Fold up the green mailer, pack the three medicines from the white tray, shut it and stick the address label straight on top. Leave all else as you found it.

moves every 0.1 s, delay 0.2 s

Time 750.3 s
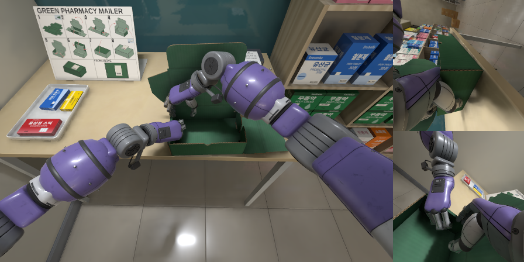C554 R488611353499599511400499503050t515513625i520577625m504580625r487581622e559567294 L478626346494569572401502489004t512459622i521442623m504440624r487439622e408582256 E500554

hold
Ri501506501m499502501
R498502501
R497497501i501507500
R496497501
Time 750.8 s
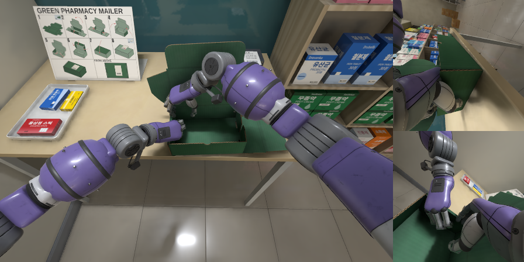C554 R488612353499599511400499504051t515513625i521578626m504580625r487581622e559567294 L478626346494569572401503489004t512459622i521441623m504440624r487439622e407582256 E500554

R496502501m500502500
R498509501i500506500m501500500
R499512501
R500513501i500508500
Ri500509500
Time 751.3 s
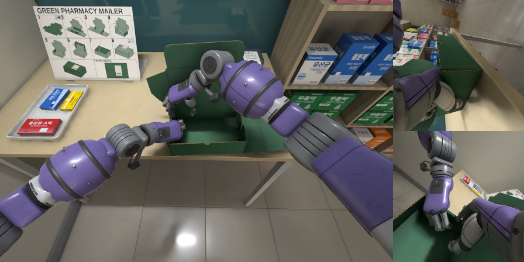C554 R487611353499599511400499504051t515513625i522578625m504581625r487581622e558567295 L478626346494569572401503490004t512459622i521441623m504440624r487439622e407582256 E500554

Rm500501500
Ri500509500
R499506501
R500497500 L500515500
R503487499m500502501 L501512500502500501500
